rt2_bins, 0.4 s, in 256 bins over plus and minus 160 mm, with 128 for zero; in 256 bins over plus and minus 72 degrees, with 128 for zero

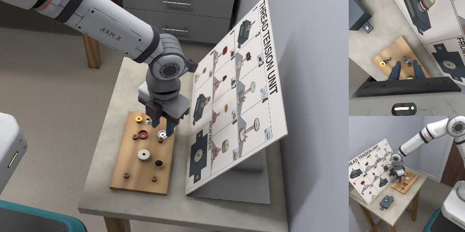R 526 238 50, 0 1 -100, 91 -42 0, 33. Camera 630 -259 718, -10 62 -78, 98 21 5

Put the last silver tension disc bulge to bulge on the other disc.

0 128 129 124 128 128 129 179
